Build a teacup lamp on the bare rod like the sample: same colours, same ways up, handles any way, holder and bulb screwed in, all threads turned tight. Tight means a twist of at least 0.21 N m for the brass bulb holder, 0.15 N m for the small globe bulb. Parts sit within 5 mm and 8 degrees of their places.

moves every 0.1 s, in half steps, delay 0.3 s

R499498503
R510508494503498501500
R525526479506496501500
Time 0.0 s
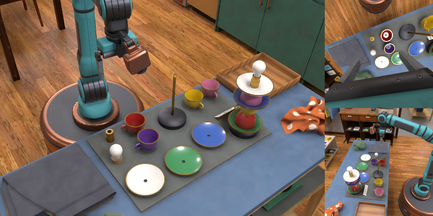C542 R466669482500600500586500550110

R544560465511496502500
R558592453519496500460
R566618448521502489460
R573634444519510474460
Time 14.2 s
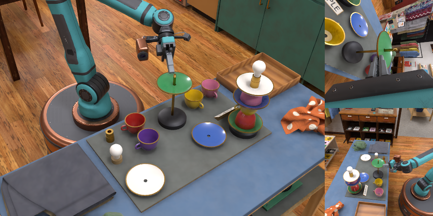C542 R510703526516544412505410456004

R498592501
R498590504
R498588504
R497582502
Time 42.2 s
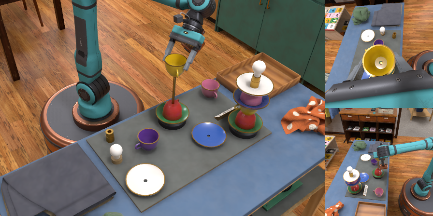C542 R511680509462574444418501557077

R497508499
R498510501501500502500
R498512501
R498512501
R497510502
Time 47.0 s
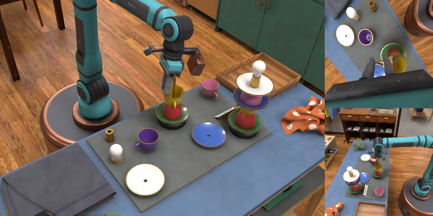C542 R504701499486597480475516595024

R534574442545564462500
R544576450547562465500
R556578457549562466500
R568576469553560468500
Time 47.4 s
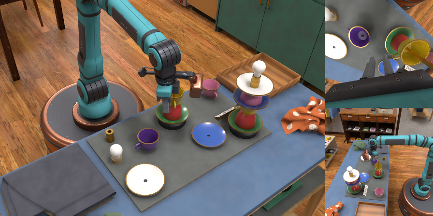C542 R506713485510599506520492598022

R576574478554558470500
R582566488555554472500
R582556495553548476500
R568540502542536480500
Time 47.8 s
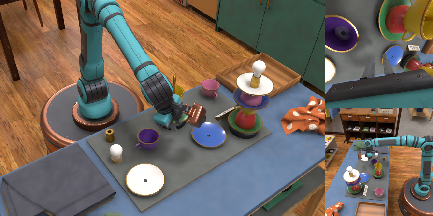C542 R516726478534590526548459578022

R551526505532526487500
R530512507518514491500
R518504505510508496500
R507500503
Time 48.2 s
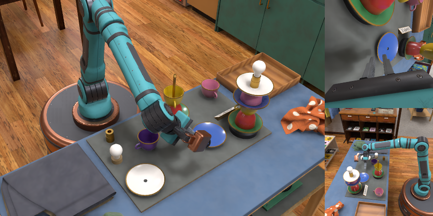C542 R529736477554575539558434548022

hold
hold
hold
hold
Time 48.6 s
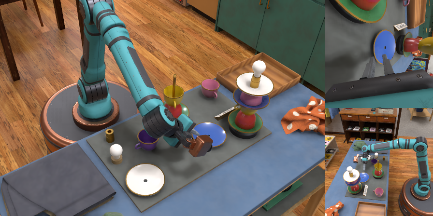C542 R532737477558571541558430540022

hold
hold
R501498502
hold
hold
R499496503
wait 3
R504516507
R509534511
R514540515501498497500
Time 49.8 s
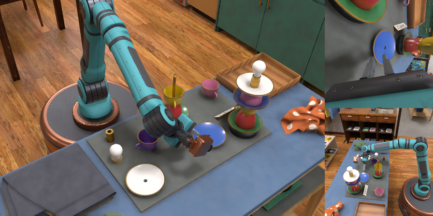C542 R532737478558571541558430541022

R514532515
R516518514
R515506512
R511500510
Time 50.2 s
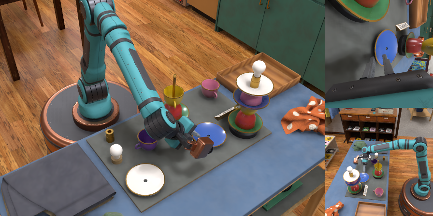C542 R534741479558571541558429541022

hold
hold
R499498503500500500478
hold
